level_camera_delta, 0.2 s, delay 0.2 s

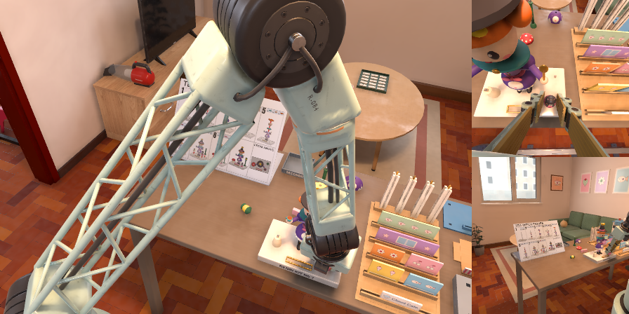R 283 897 580, 21 90 38, 88 -1 -48, 33. Camera 956, 2 66 75, 100 -3 0

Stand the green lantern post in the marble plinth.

R500500500500500500517
